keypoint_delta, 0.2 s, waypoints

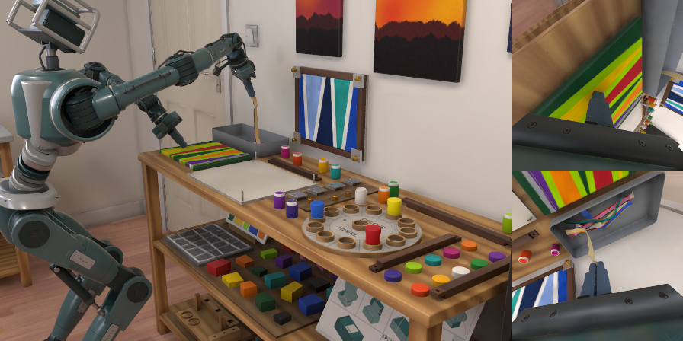R -26 317 2008, 31 90 32, -43 -17 89, 1. L -288 511 2029, 62 77 -16, 75 -64 -18, 0. Base. Camera 541, -1 29 96, 100 3 0

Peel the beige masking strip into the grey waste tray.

R485548527497498510501499502 L501505500499502500498502500 B500500500
